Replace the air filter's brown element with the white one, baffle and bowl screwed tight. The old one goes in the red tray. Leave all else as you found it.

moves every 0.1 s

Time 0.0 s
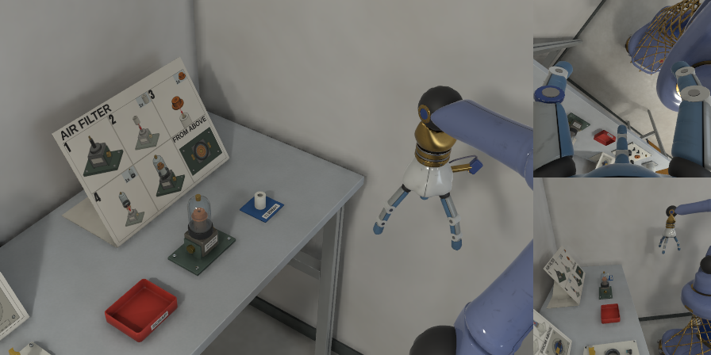C539 R573719492500600501469501405142t500418647i571541647m429541647e606650418

hold
B503499496
B511497487
B521494474
B531491461
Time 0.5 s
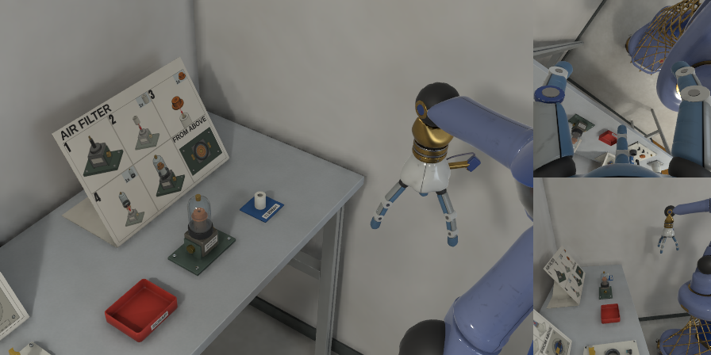C539 R572719496500600501464501407142t500418647i571541647m429541647e603650420

B538488451
B543486446
B546485442
B545485442
B541487447
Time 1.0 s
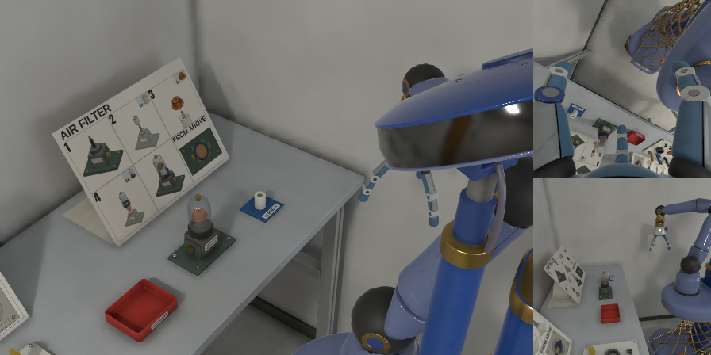C539 R570719512500600501446501416142t500418647i571541647m429541647e585650430

B536489455
B528492465
B518495478
hold
hold
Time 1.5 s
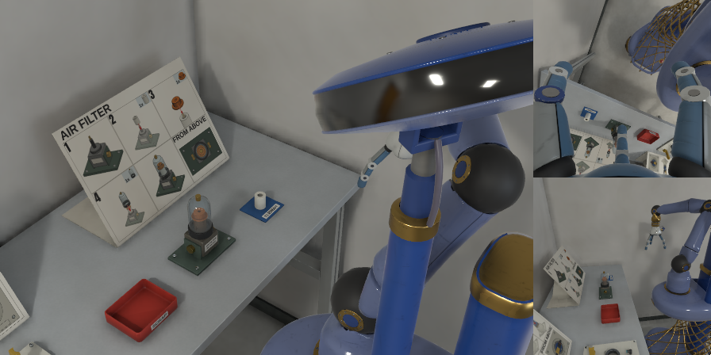C539 R570719519500600501439501421142t500418647i571541647m429541647e576650438

hold
hold
R498500501500502500500
R491501501500512500500t500506500i495497500m505497500
R482501503499524500500t500512500i490494500m510494500
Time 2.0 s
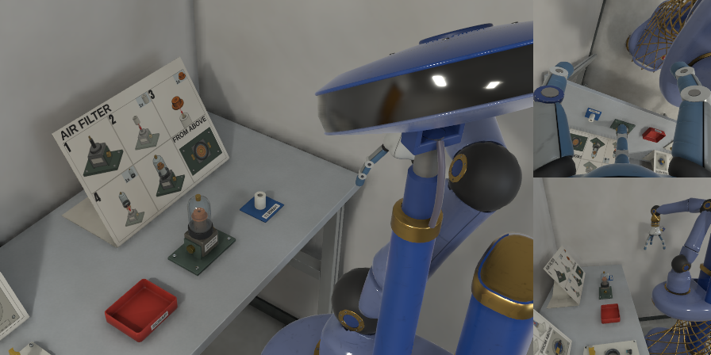C539 R568719519500600501430501429141t500421647i568539647m432539647e575649438

R470502505499538500500i490494500m510494500
R461503507500550500500t500509499i491495499m509495499
R456504507500555500500t500506500i491495500m509495500
R454504508500556500500t500505500i490495500m510495500
R452504509500557500500t500506500i490494500m510494500
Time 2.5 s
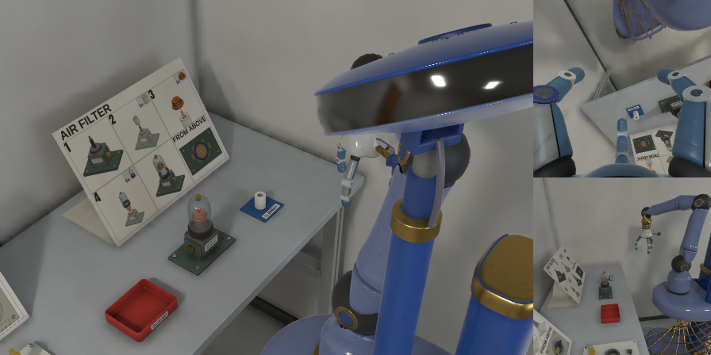C539 R547721524501600500401501513108t500435647i553531647m447531647e558643444

R452504509500557500500t500507500i490494500m510494500
R452504508500556500500t500508500i490494500m510494500
R453504508500556501500t500508500i490494500m510494500
R453504508501556501500t500508500i491495500m509495500
R453504508501556500500t500508500i496498500m504498500
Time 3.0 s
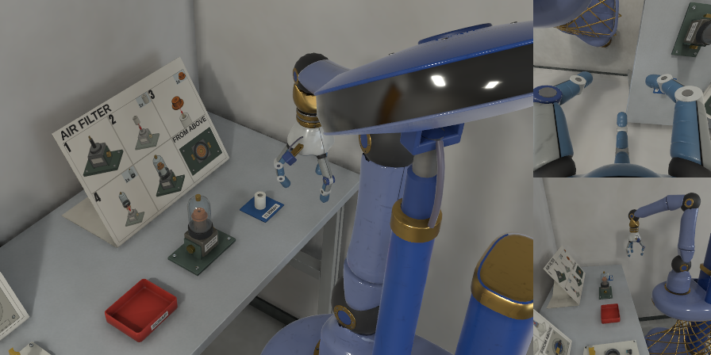C539 R522723529501600500461500592079t500447647i539522647m461522647e545642452

R452504508500556500500t500509500i497498500m503498500
R452505508500556500500t500509500i498499500m502499500
R453505508501556500500t500503500i493496499m507496499
R453505508501556500500t500513497i480489494m520488494
R452505508501556500500t500501500i499499500m501499500
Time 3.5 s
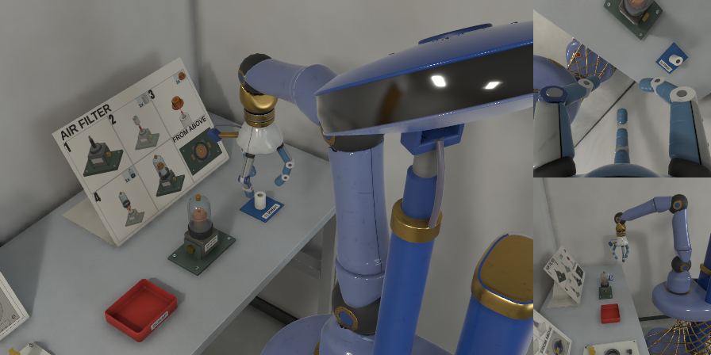C539 R496726534501600499560500580052t500460646i527516644m473515644e532643463

R452506509501557500500t500502500i505503501m495503501
R453506508501556500500t500497501
R453507508501556500500
R456508508501556500500
R460508507501556500500
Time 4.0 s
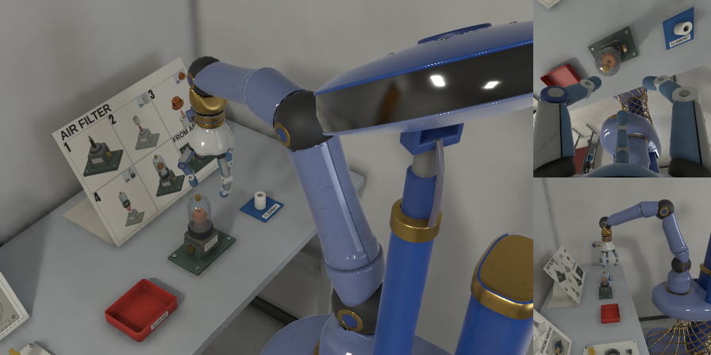C539 R472730539500600499599499489067t500458646i536521647m464521647e515649472

R467508506501556500500e469513503
R473508505501554499500e472513501
R481509503501540499500
R489508502501524500500
R495505501501511501500
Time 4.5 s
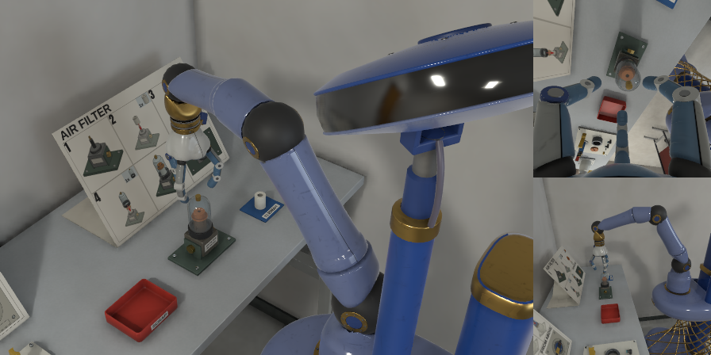C539 R462734541500600500568500426067t500458646i536521647m464521647e503655474

hold
R501500500500500500500
hold
R501500500t500502500i498499500m502499500
R505506500t500504500i495497499m505497499
R509515499t500502500i498499500m501499500
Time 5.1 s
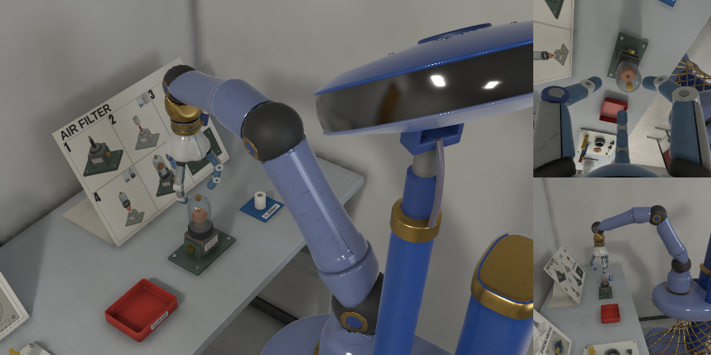C539 R462735541500600500567500426064t500460646i534520646m466520646e503655473

R509525499t500505500i494496499m506496499
R506532500t500499500i501501500m499501500
R503532500t500499500
R501529500
R500521499
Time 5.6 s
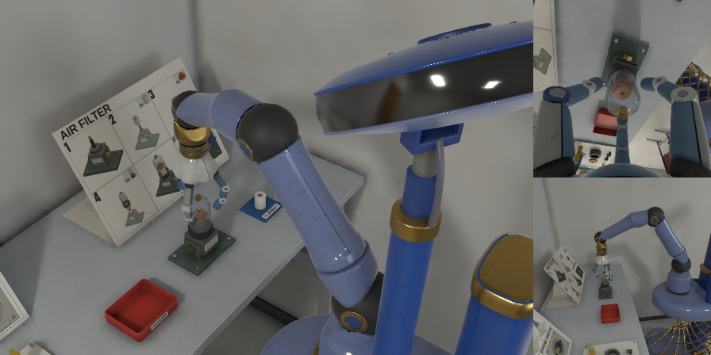C539 R465751541500600500567500426061t500461646i533519646m467520646e500657475

R500515500
R501507500
R501502500
hold
Rt500502500i499499500m501499500
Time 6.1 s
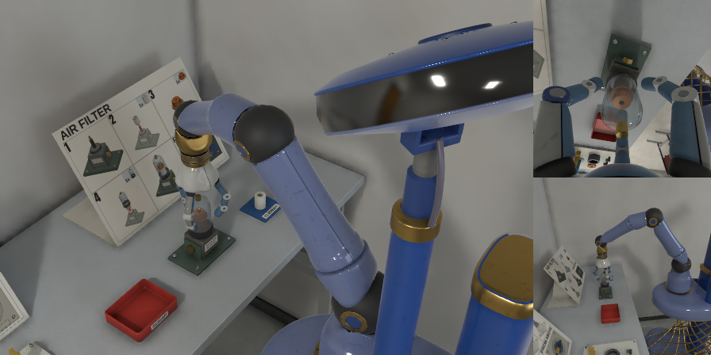C539 R465755541500600500567500426062t500461646i534520646m466520646e499658476

Rt500508500i494496500m506496500
Rt500511500i491494500m509494500
Rt500511500i490494500m510494500
Rt500510500i491495500m503498500
R500500500t500504498i495498498m506496498
Rt500510496i488493495m515491494
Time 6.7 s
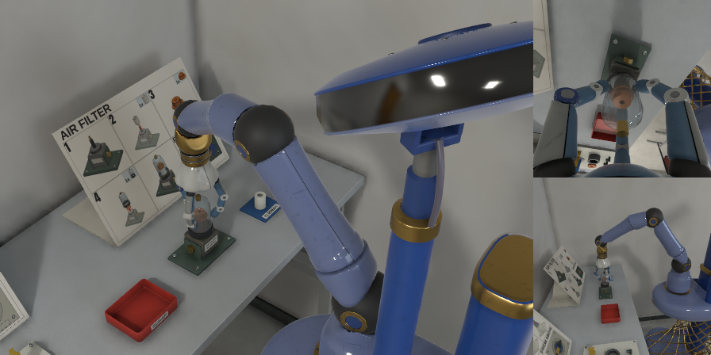C539 R465754541500600500567500426046t500470647i526515647m471517647e499657476

Rt500515493i482489491m522487490
Rm521488491
Ri482490492
hold
hold
Rm520488491
hold
R500499501
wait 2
R500499500500477501500
R500499500500453501500
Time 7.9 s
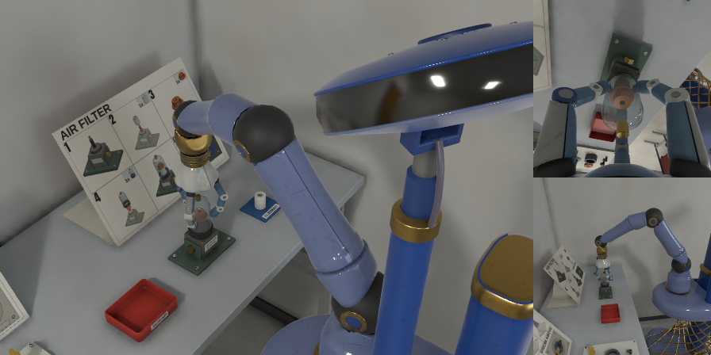C539 R465755541500600500575500434044t500471646i524516646m471514646e500657477

R499499499500442501500i484488492m522491491
R499499499500441501500i487487493m524494492
R499499499500440501500
R500499499500440501500i484489492m521490491
R500499499499441501500
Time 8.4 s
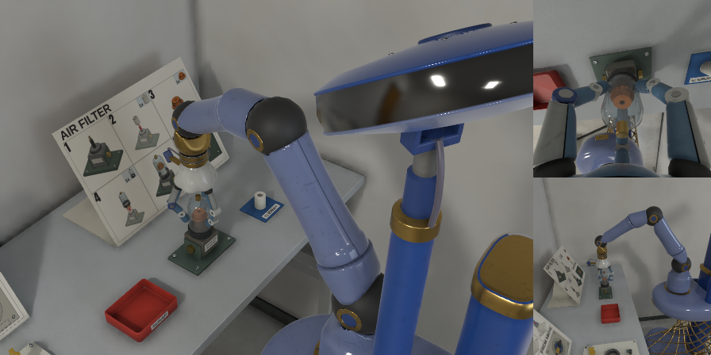C539 R465755541500600500594499535044t500471646i526514646m473516646e505656480

R500499499499441501500
R500499499499441502500i482490492m519489492
R501499499500441502500
R501499499500442501500
R501499499500441501500
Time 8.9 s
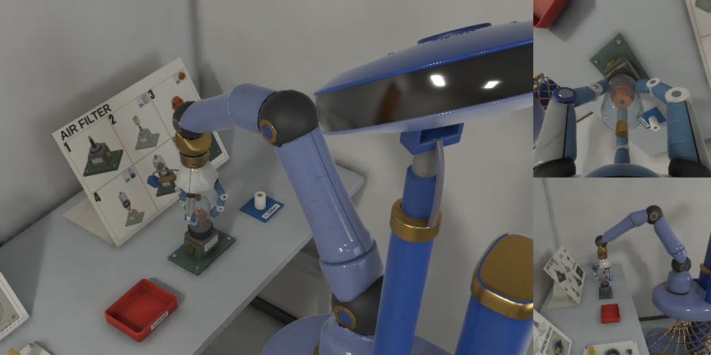C539 R465755540500600501513499599044t500471646i526515646m473516646e510655484

R501499499499441501500
R501499499499441501500
R501499499499441501500
R502499499499441501500
R502500500499442501500
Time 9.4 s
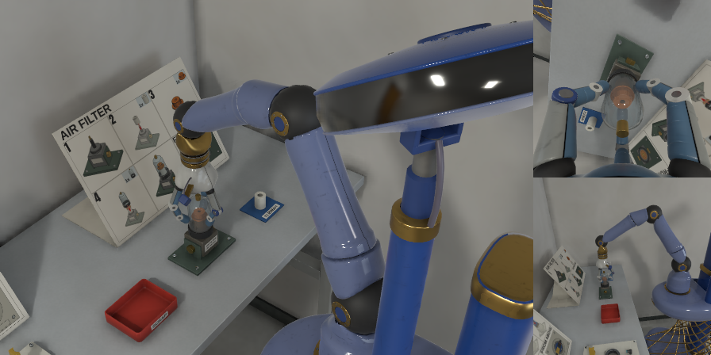C539 R465755540500600500425500567044t500471646i526515646m473516646e514655487

R502499500500441501500
R502499500500441501500
R502500500499442501500
R501500500499441500500e511503512
R501499501500441500500
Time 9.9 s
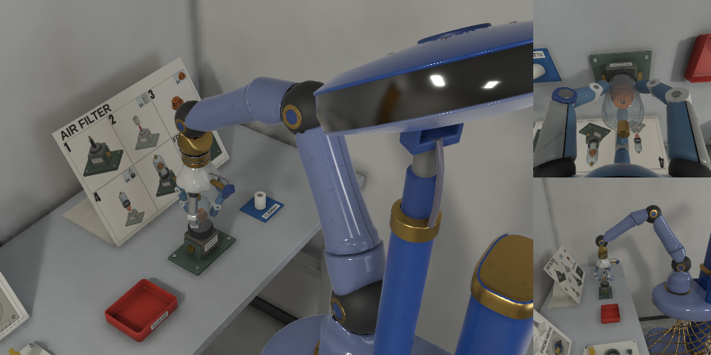C539 R465755540500600500410500456044t500471646i526515646m473516646e519656492

R501499501500441501500
R501500501500441501500i482490492
R501500501500441501500
R501499501500441500500
R500499501500441500500
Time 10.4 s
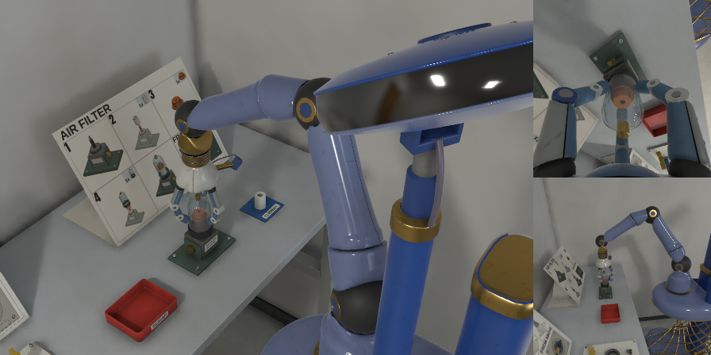C539 R465755541500600500497500400044t500471646i525515646m472516646e525658497

R500500501500442501500
R500499500500441501500
R500499500500445501500e512509515
R500499500500465500500
R501499500500487500500
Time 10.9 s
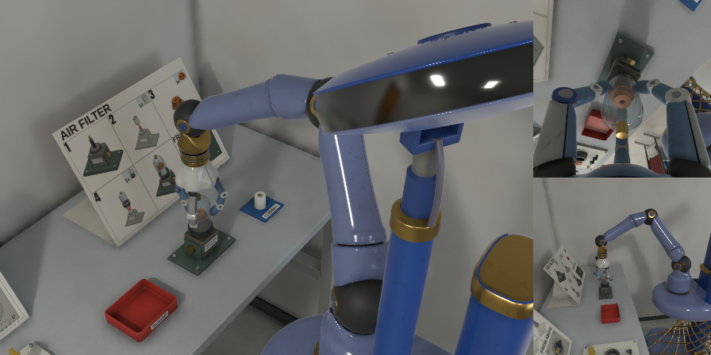C539 R465755541500600500579500438044t500471646i525515645m472516646e530661503

R501499500500498500500
hold
hold
R501499499500501500500t500511496i487493495m516492494
R501499499500502500500t500504499i495497499m506497499
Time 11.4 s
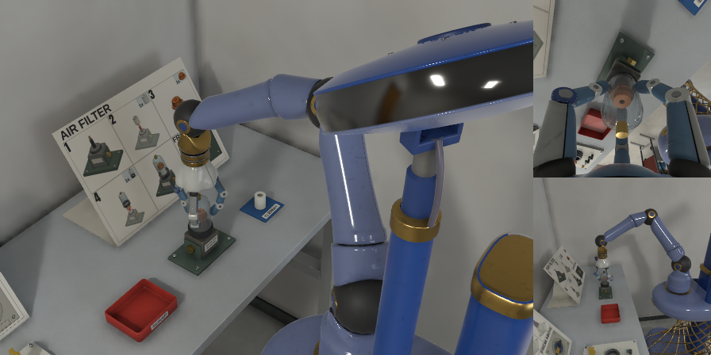C539 R465755541500600500579500439045t500470646i526515646m472515646e530661503

R501499499500503500500t500499500i500501500m499500500
R501500499500507500500t500499500i501501500m499501500
R500500499500526500500t500499500i501502500m498501500
R500500499500546499500t500499500i502502500m498501500
R500500499500556499500t500498500i502502500m497501500
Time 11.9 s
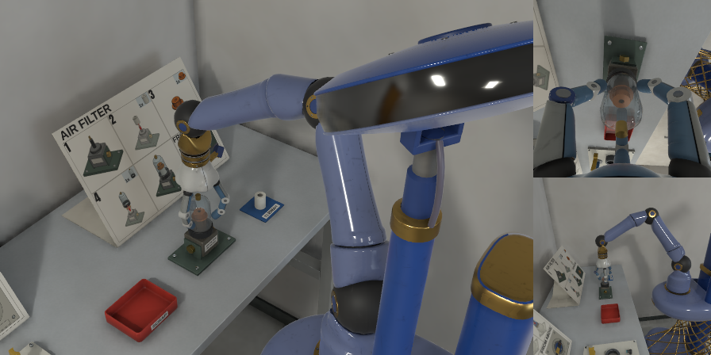C539 R465755540500600500543500410051t500467647i528516646m470517646e528660501

R500500500500559499500t500499499m499501500
R500500500500558499500
R499500500500558499500t500499500
R500500500500558499500i501501500
R500500500500558499500t500498500i502501500
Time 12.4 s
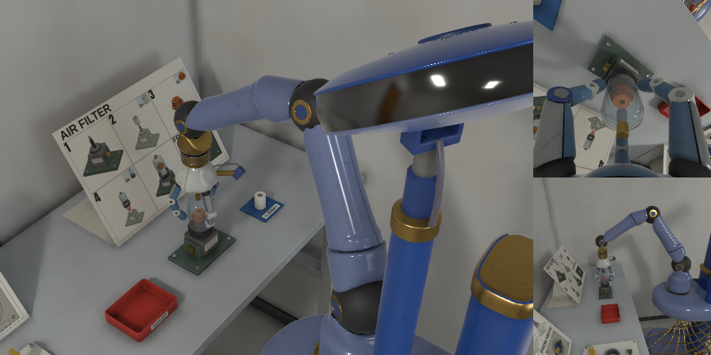C539 R465755541500600500441500419054t500465646i530518646m469518646e522657495

R500500500500559499500t500498500m500501500
R500500500500558499500
R500499500500558499500
R500500500500559499500m499500500
R500500500499558499500
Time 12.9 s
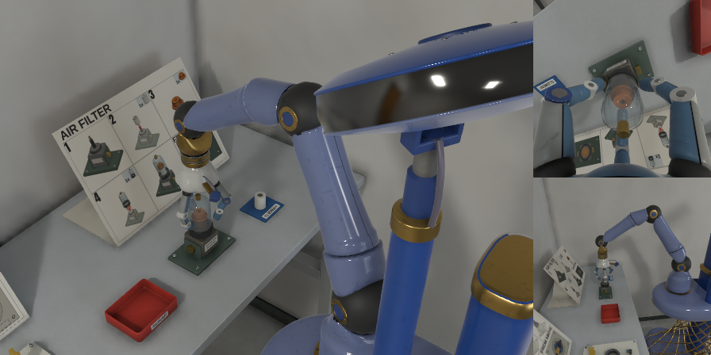C539 R465755540500600500401500514057t500463646i531518646m469518646e517656490

R500500500499558499500e494500495
R500500500500558499500
R500500500500558499500
R500500500500558499500
R500500500500559499500
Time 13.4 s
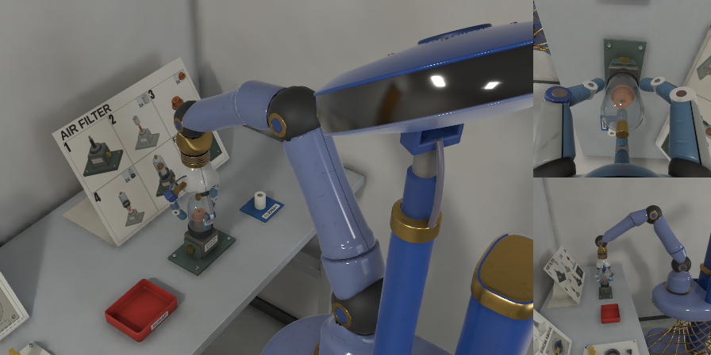C539 R465755541500600500464500593057t500463646i531518646m468518646e513656487

R500500500500559499500
R500500499500558499500
R500500500500558499500
R500500500500558499500
R500500500500558498500
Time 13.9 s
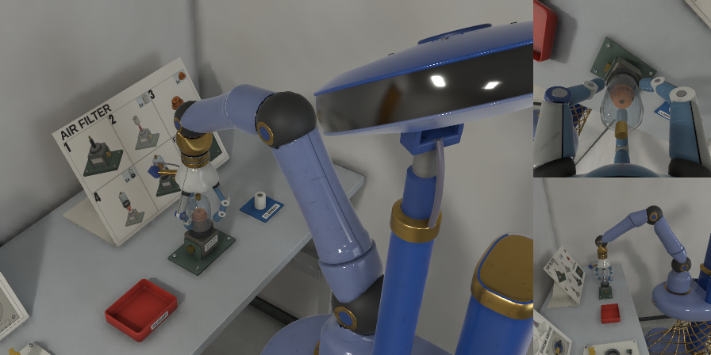C539 R465755540499600500565501576057t500463646i531518646m468518646e508656483

R500500500500558498500
R500500500501558499500
R501500500501558499500
R500499500500558499500
R500500500500558499500e493502495
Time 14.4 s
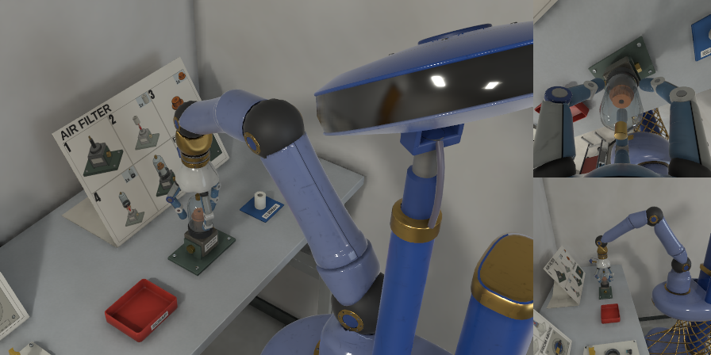C539 R465755541500600500598500479057t500463646i531518646m468518646e503656479

R500500500500558499500
R500500500500555499500t500502500i499499500m502499500
R499500500500534499500t500507500i494496500m507496500
R500500500t500511500i491495500m510494500
R501500500500500500500t500511500i491495500m510494500
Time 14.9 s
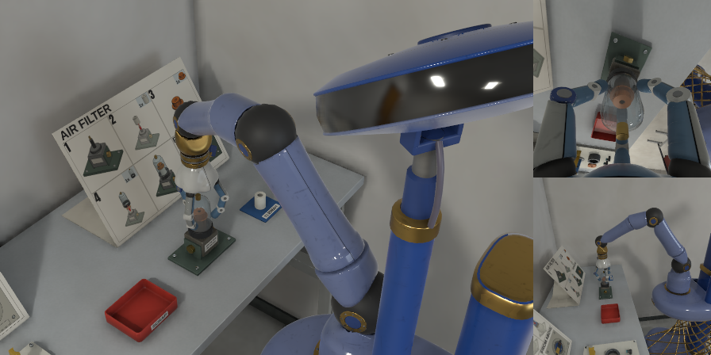C539 R465755541500600500567500426047t500469647i528516647m473515647e500657476

R501500500500492500500t500501499i497499499m503499499
R501500500500473500500t500507497i490494496m511494495
R500500500500453501500t500514494i483489492m519490491
R500500500500444501500t500516494i482488492m521490491
R500500500500442501500i482489492
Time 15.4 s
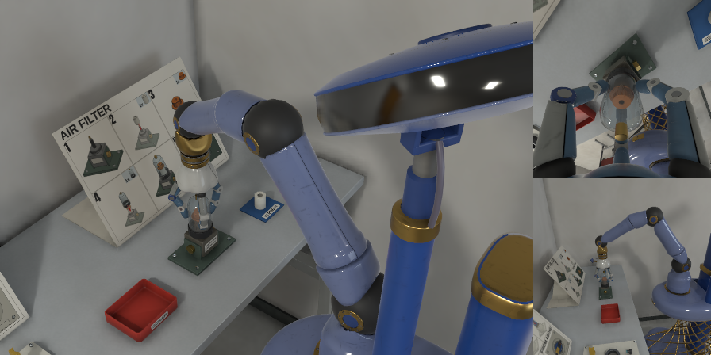C539 R465755541500600500599500485045t500469646i527515646m474514646e503657479

R500499500500442501500
R500499500500441501500
R500500500500441501500
R500500499499442501500
R500499499499442501500
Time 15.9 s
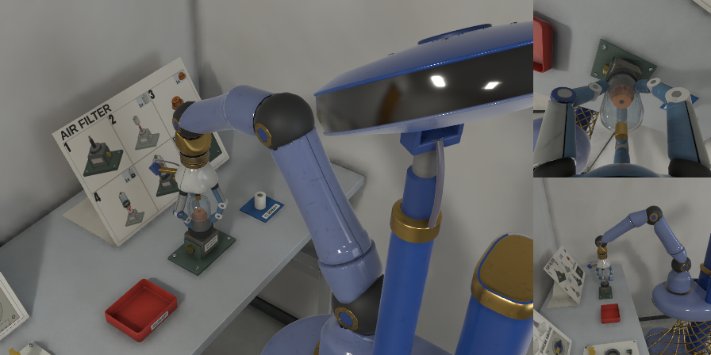C539 R465755541501600500560500580045t500470646i527515646m474514646e508656482

R500500500499442502500
R501500500499442502500
R501500499500442501500
R500500499500442501500
R500500499499441501500
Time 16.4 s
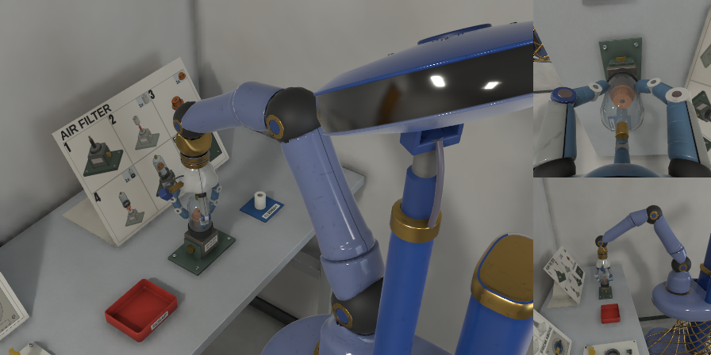C539 R465755541500600501458499591044t500470646i527515646m474515646e512655486

R500500500499442501500
R500500500499442501500
R501500499499442501500
R501500499500441501500e511501511
R501500499500441501500
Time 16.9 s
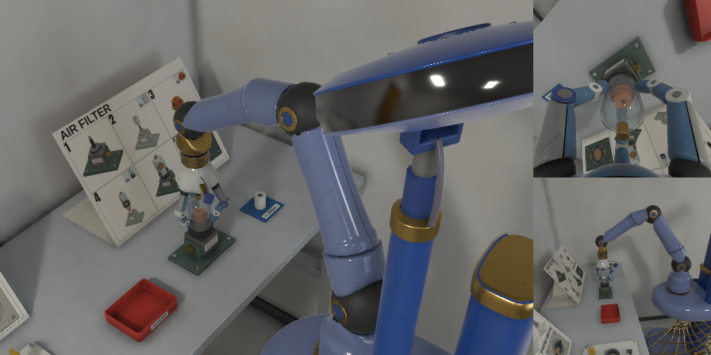C539 R465755541500600501400500507045t500470646i527516646m474515646e517656490

R501500499499441501500
R500500499499441500500i482488492
R501500500500442500500
R501500499500442501500
R501500499499442501500
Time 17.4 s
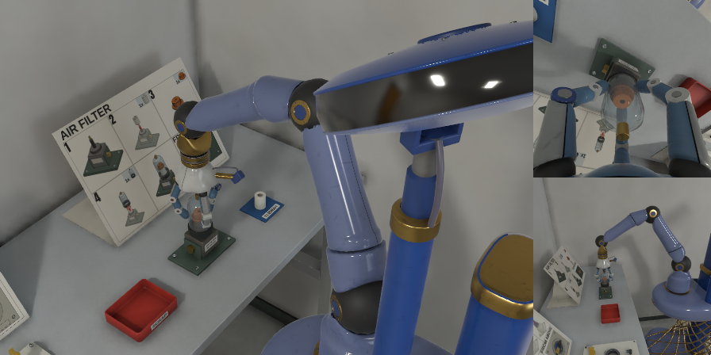C539 R465755541500600501438500422044t500470646i527515646m474515646e522657494

R501500500499442500500
R501500500500441501500
R501500500500442501500
R501500500500442501500m520491492
R501500500500441501500
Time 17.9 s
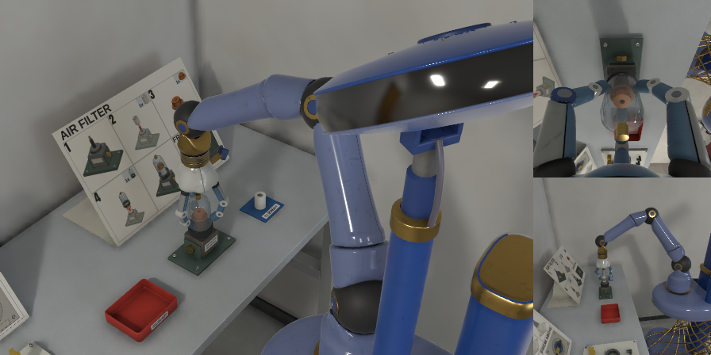C539 R465755540500600500548500413044t500470646i526515646m474514646e527659500

R501500500500446501500e513509515
R501500500500465500500
hold
R501500500500498500500
hold
hold
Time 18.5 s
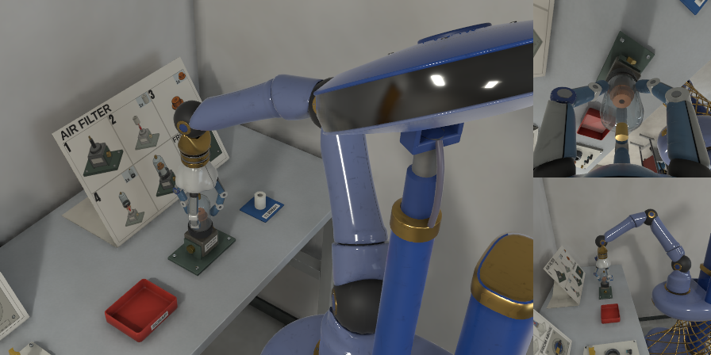C539 R465755540500600500580500440045t500470646i526515646m474514646e531662504

R501500500500501500500t500511496i487491494m515494494
R501500501500502500500t500504499i495497499m505498499
R501500501500503500500t500499500i501500500m499500500
R500500501500508500500t500499500i501501500m499500500
R500500500500527499500t500498500i502501500m499501500
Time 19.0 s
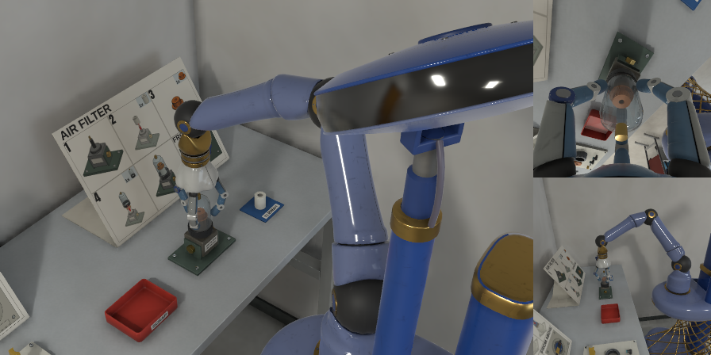C539 R465755541500600500577500436048t500468646i528515646m472515647e531662504

R500500500500547499500t500498500i502501500m499501500
R500500500500556499500t500497500i502502500m498501500
R500500500500558499500t500499500
R500499500500559499500m498501500
R500499500500558499500i501500500
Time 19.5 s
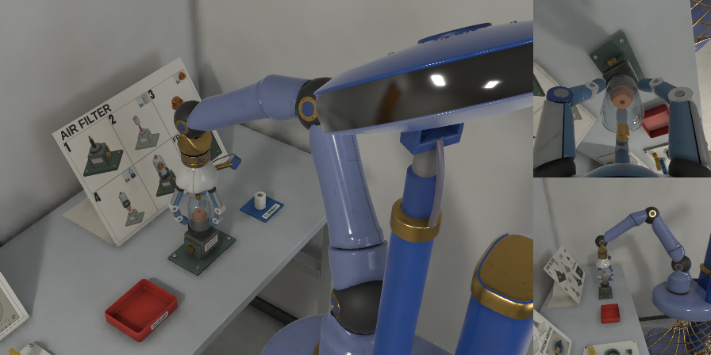C539 R465755541500600500479500402054t500465646i530517646m469517647e525658498

R500500500500558499500t500499500i501500500
R500500500500558499500i501501500
R500500500500558499500e493498493
R500500500500558499500
R500500500500558499500t500499500m500501500
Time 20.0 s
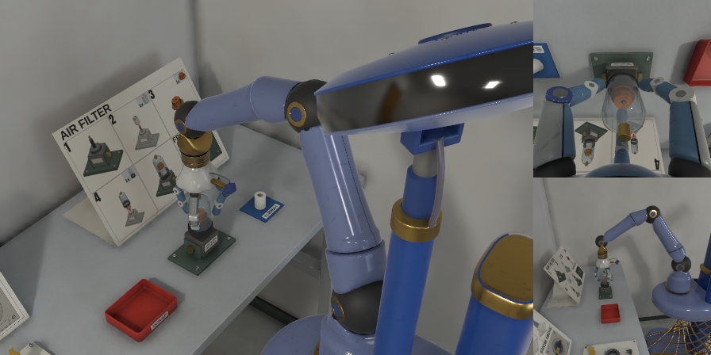C539 R465755541500600500404500471056t500464646i531518646m469518647e520657493

R499499500500558499500
R500499500500559499500
R500500500500559499500
R500500499500558499500
R500500500500558499500
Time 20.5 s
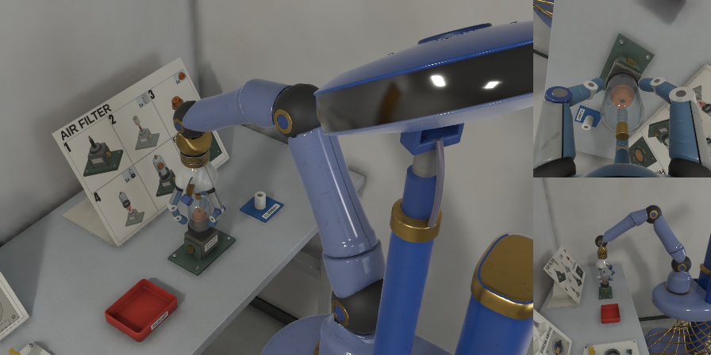C539 R465755541500600500429500570056t500463646i531518646m469518647e515656488

R500500500500558499500
R500500500500558499500
R500499500500558499500
R500499500500558499500
R500500500500558499500
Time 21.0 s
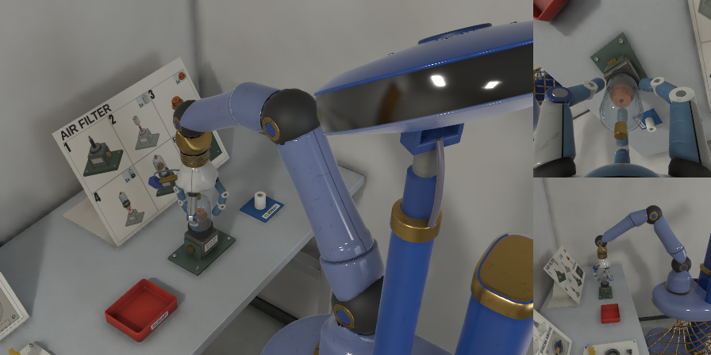C539 R465755541500600500528500596056t500463646i531518646m469518647e511655485

R500500500500558499500
R501500500500558499500
R500500500501559499500
R500500500501558499500e494500494
R500500499500558499500
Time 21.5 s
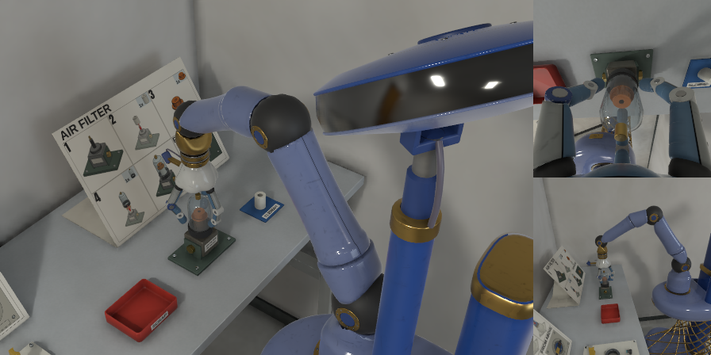C539 R465755541500600500598500522056t500463646i531518646m469518647e506656481

R501500500500559499500
R500500500500558499500
R500499500500558499500
R500499500500554499500t500502500i498499500m502498500
R499499500500534499500t500508500i494496500m507495500
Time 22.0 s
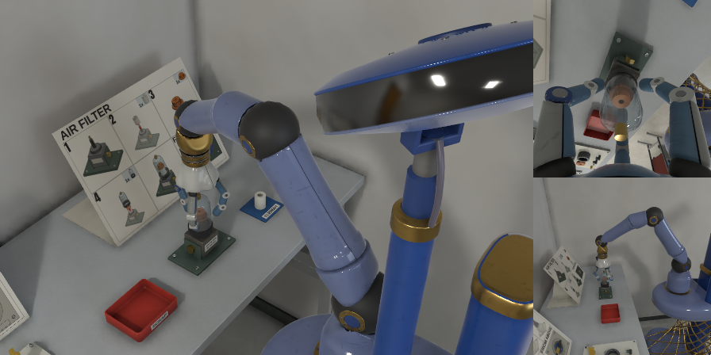C539 R465754541500600500570500429055t500464646i530518646m470518647e502657477

R499500500t500511500i490494500m510494500
R500500500500499500500t500511500i491494500m509495500
R501500500500493500500t500502499i497498499m505497498
R501501500500474500500t500508496i489493494m513492493
R500501500500453500500t500514493i482489490m521488489
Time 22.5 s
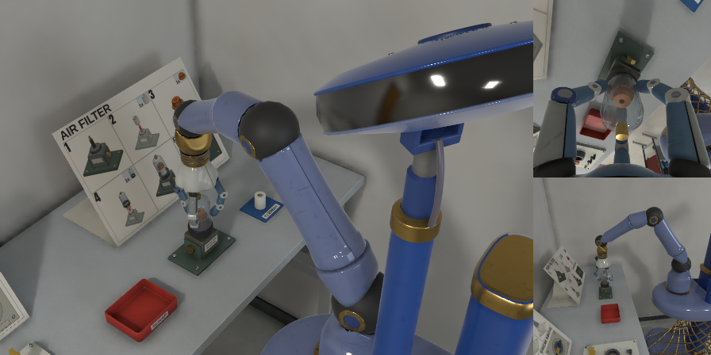C539 R465754541500600500584500446045t500469646i526516646m473514647e502657477

R500500500500443501500t500515494m521489490
R500499500500441501500i483489492m520490491
R500499500500442501500
R500499500500441501500
R500499500499442502500
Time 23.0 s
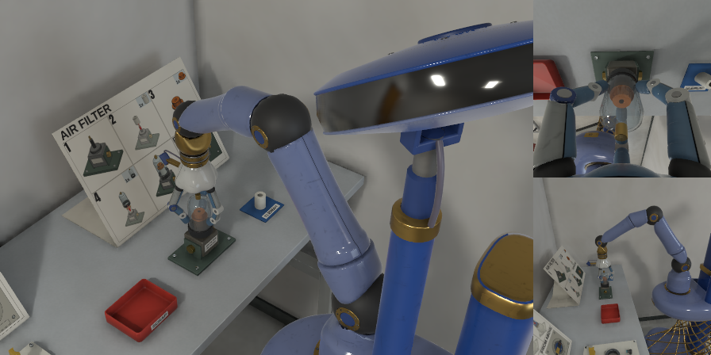C539 R465755541500600500588500548045t500469646i526515646m473514646e506656481

R501499500499442501500
R500499500500442501500
R500499500500442501500
R501499500499442501500
R501499500499441501500
